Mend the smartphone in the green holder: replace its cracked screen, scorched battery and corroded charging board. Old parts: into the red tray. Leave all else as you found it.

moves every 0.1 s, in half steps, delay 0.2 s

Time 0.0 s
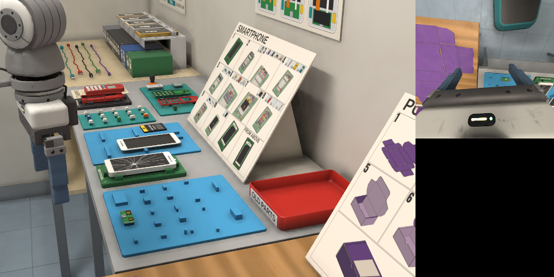C521 R442584422499600500453499588110e377466450

hold
B504500496
B513500485
B524499469
R503502500 B533499453
B539498443
B540498437
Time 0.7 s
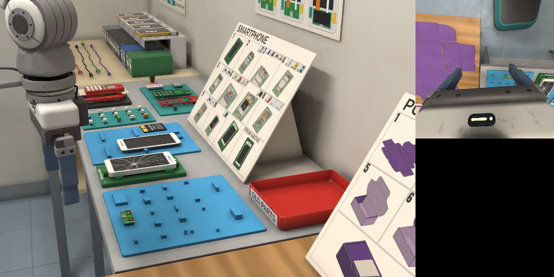C521 R449584420499600500457499590110e384466452

R501500498 B535497440
B525498451
B513496471
hold
R499500502
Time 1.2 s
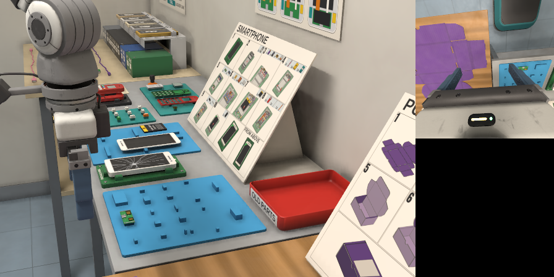C521 R455584412499600500470499596110e396466452

hold
hold
hold
hold
hold
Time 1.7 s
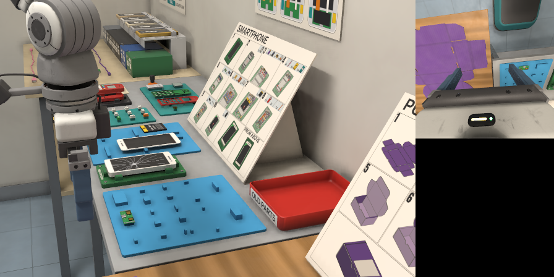C521 R455584412499600500471499596110e396466452

hold
R502494520 B500500500
R502486544
R503478568
R505474586
R507468603
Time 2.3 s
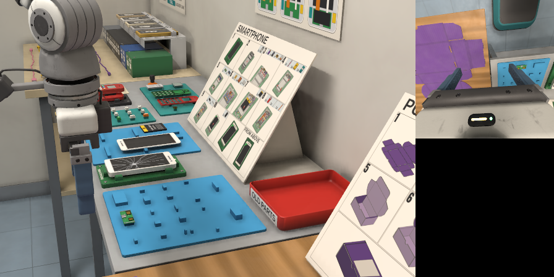C521 R455582418499600500471500596110e393464457

R508466614
R507466619
R507466619501498498500
R505466620
R505468620
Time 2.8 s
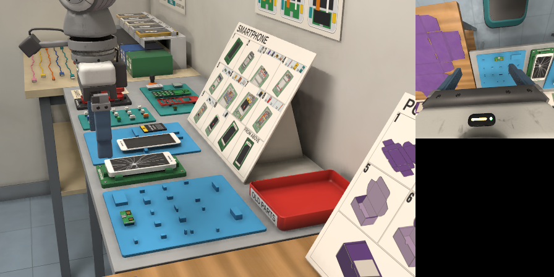C521 R458574447500600499470500596110e384461469

R508470620
R510470621
R507472621503498500500
R507476621
R506482613
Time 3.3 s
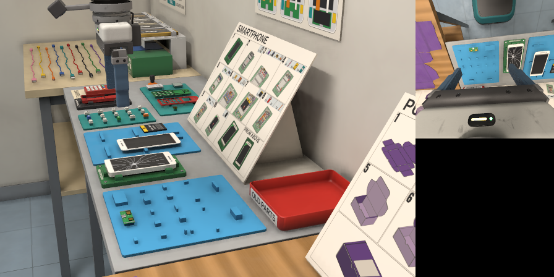C521 R459565480500600499470501595110e379460475

R507488603
R505498586
R506506570
R505516546
R504520527
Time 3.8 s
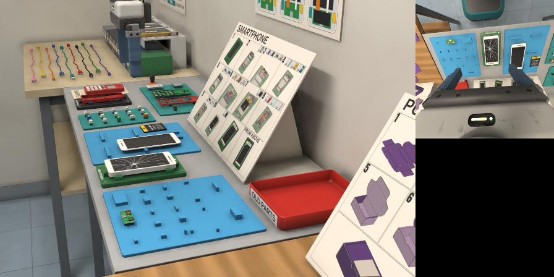C521 R461562507500600499469501595110e383461480

R501514511
hold
hold
R500500500
hold
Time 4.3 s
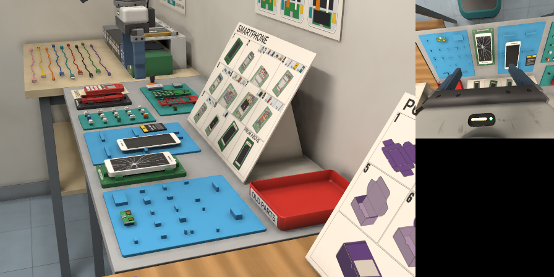C521 R461566512500600500469500595110e386461482

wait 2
R500502500
R500512500e500512500
R500526500e500528500
R500538500e500540500
R500546500e503544500
R500554500e506544502
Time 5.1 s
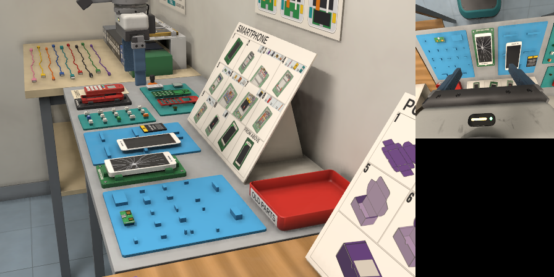C521 R461571512500600500469500595110e386466482

R500548500e504542501
R500540500e500540500
R498538499e500540500
R500536500e498540499
R500540500e500542500
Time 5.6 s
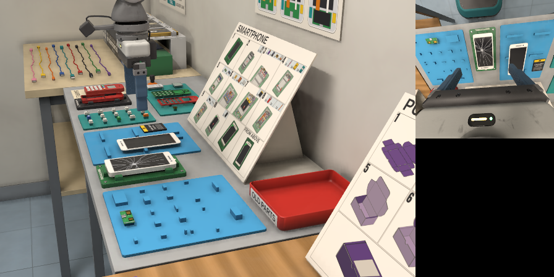C521 R461584512500600500469500595110e387478482

R500542500e500542500
R500542500e502542501
R500538500e500540500
R500538500e500540500
R500534500e498540499
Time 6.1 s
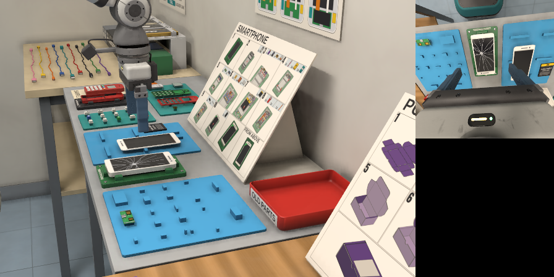C521 R461595512500600500469500595110e387489482

R500526500e494538498
R498512499e494524498
hold
R500500500
hold
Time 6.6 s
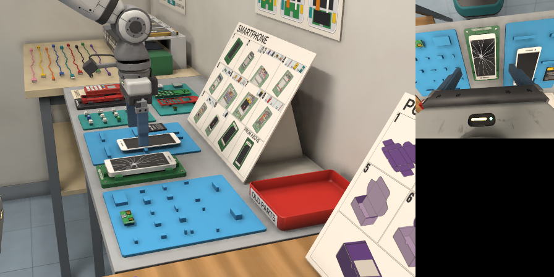C521 R461600512500600500469500595110e386496482

hold
R500522500500498500500
R498540499
R501542498
R501532498
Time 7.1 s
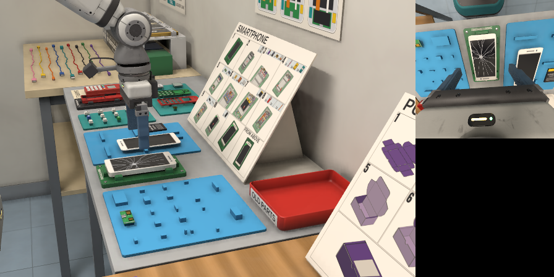C521 R461605512500600500468500595110e388497483

R500518500
hold
hold
hold
hold
hold
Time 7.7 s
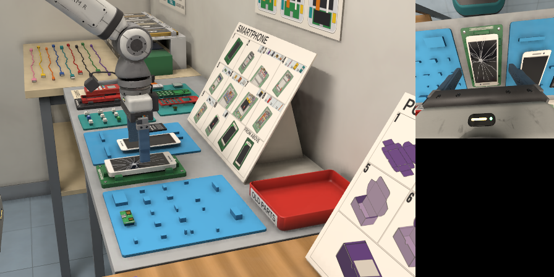C521 R461609512500600500468500595110e390497484

hold
R501514498499500502492
R501528498
R500532500
R498526499500500500492
R500518500
R500510500500500500491
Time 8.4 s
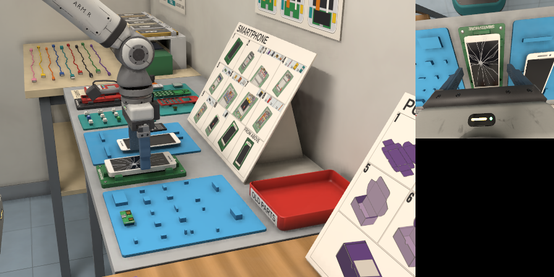C521 R461615512499600499468500595094e394499485

R500504500
hold
hold
R500500500500500500492
hold
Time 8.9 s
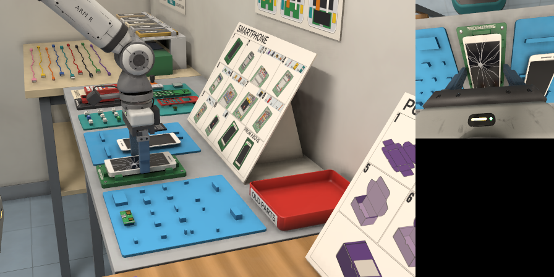C521 R462616512499600499468500595085e395499485

R500500500500500500492
hold
R500498500500500500492
hold
R500498500500500500492
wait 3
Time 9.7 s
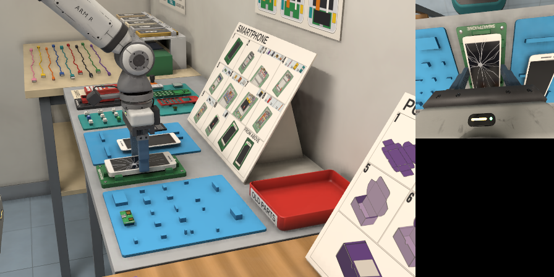C521 R462617512499600499468500595072e395499485

hold
hold
R500496500
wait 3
R500494500
R500492500
R500490500
R498494499
R498496499
hold
R500498500
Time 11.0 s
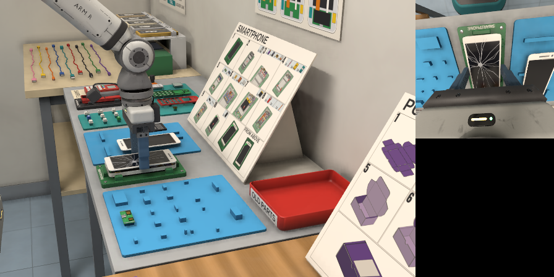C521 R462615512499600499468500595072e394499485

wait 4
R500492500
R503484497
R515472486
R532462469
R557462451
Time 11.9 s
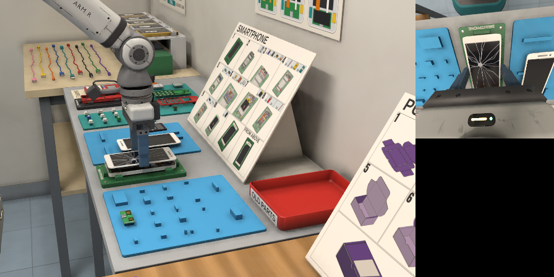C521 R462612511499600499468500595072e393498484

R580466437
R598474431
R605480432
R610488436
R614494440
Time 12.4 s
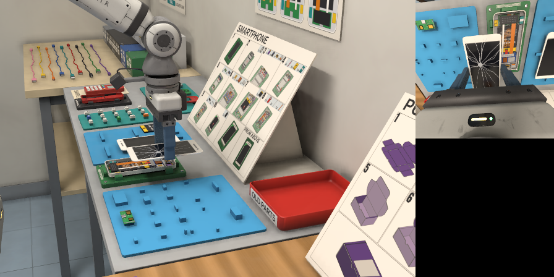C521 R482603496499600500468500595072e404502480

R618498445
R619502449498498499500
R620506455
R620512461
R615518470
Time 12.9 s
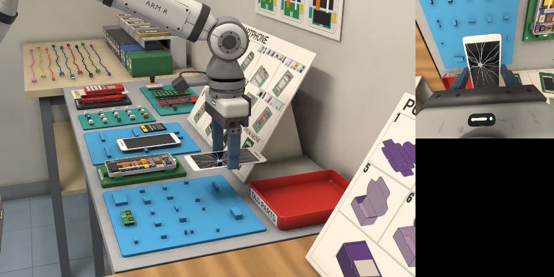C521 R513602481499600500468500595072e428516476

R605522476
R588524483
R572528490
R546530495
R524528500
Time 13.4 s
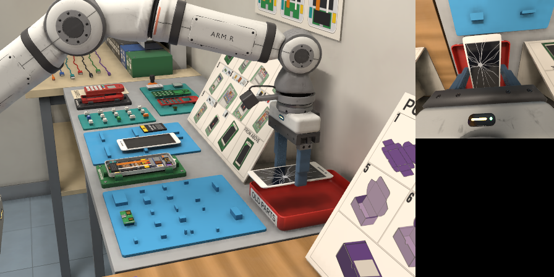C521 R541608473499600499467500595072e451542473

R508514499
hold
R500500500
hold
hold
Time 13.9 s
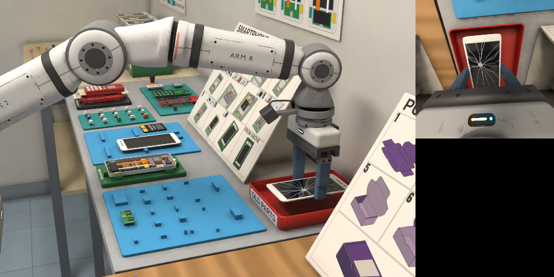C521 R546613473499600499467500595072e454547473

hold
R493500505
R491502508500502500500
R493514505
R499530502
R500536500
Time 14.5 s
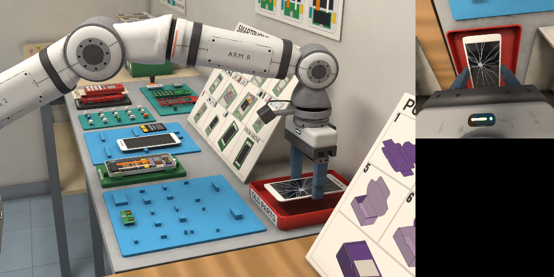C521 R545614474499600499468500595072e453545474

R500530500
R500518500
R500510500
hold
R498502499
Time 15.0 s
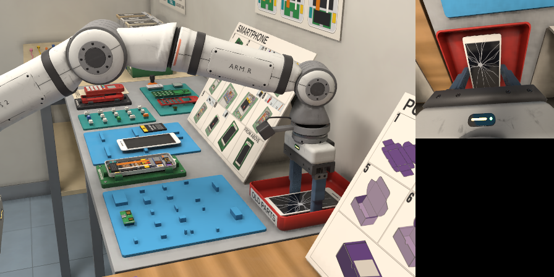C521 R545621474499600499468500595072e453546474

hold
R500498500
R500498500500500500514
R500500500500500500509
hold
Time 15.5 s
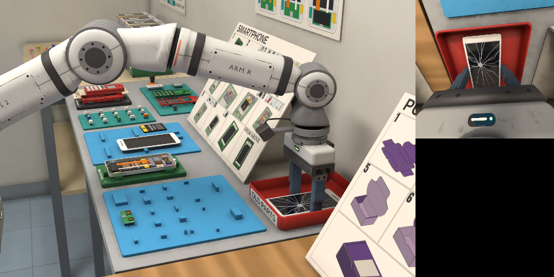C521 R545621474499600499468500595072e453546474

hold
hold
hold
R499478502
R496454502500500500463
R475438508
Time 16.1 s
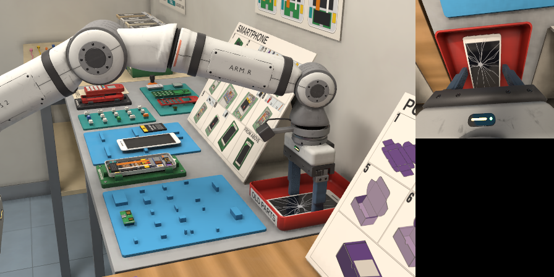C521 R545620474499600499468500595081e453546474

R453438515
R427452524503500497500
R409470530502500494500
R399480535502500494500
R399484535502500494500
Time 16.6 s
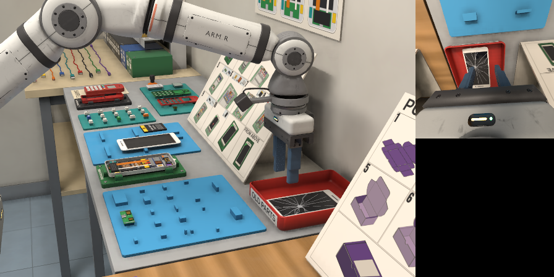C521 R530607479502600500468500595044e438526476

R401490533504500493500
R399492535503500490500
R399494535503500490500
R399496535503500490500
R401498533505500488500
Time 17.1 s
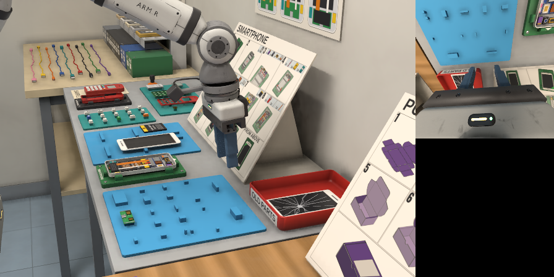C521 R503604489511599503468501595044e412506478

R399500535505500488500
R401502533505500491500
R401506533505500491500
R402508535503500490500
R402510535503498490500
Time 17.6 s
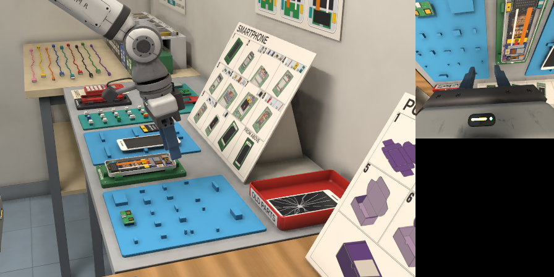C521 R475604498522597507469500595044e386496478

R406516533504498493500
R414520529504500495500
R431524525503500497500
R449528517503500497500
R471530509
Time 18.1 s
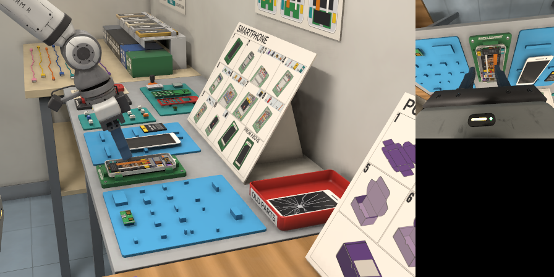C521 R452609506529595509468501595044e368494475

R489526504
R499516502
hold
hold
hold
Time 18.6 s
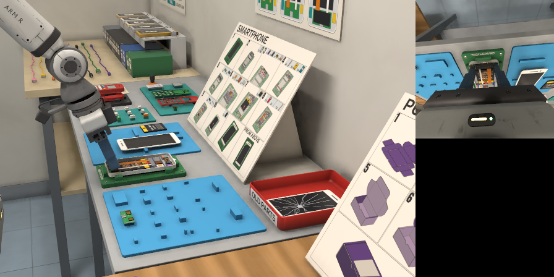C521 R448614508530595510468500595044e369494475

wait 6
R501502498
hold
R500500500
hold
hold
R503504500
R503508500
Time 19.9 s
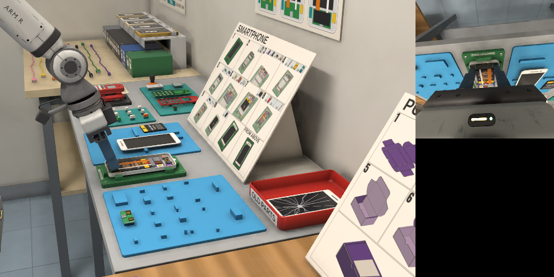C521 R448615507530595510468500595044e369494475

R501510498
R500508497
R500504500
R500502500498500499500
R500502500498500499492
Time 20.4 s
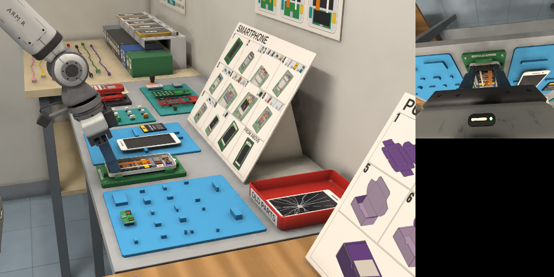C521 R448616507530595510468500595044e371494476

hold
R502502501500500500492
R503502500500500500492
hold
R503502500500500500492
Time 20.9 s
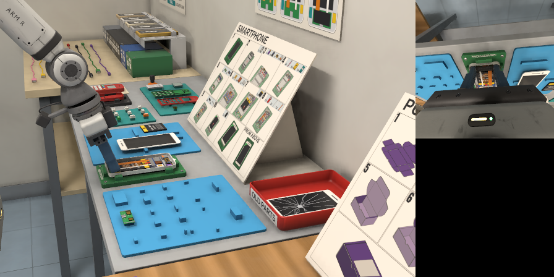C521 R448616507530595510468500595041e371494476

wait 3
R503500500
R503498500
R503496500
R503494500
R503492500
hold
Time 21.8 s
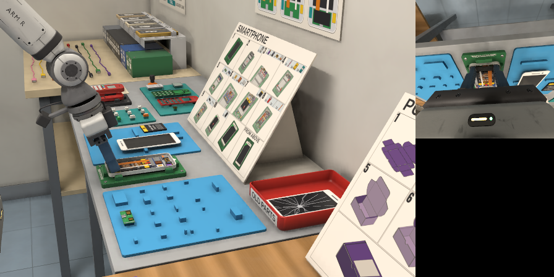C521 R448616507530595510468500595040e370494476

R500498500
hold
hold
hold
R500494500
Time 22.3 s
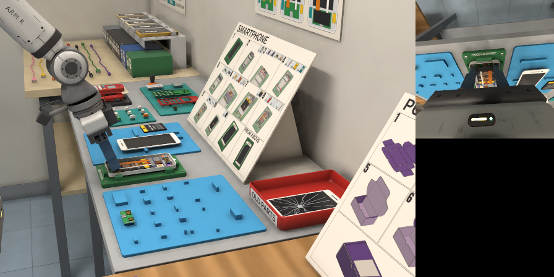C521 R448615507530595510468500595040e370494476

R502488501
R515478507
R531474516
R553476527
R572484535
R584492543
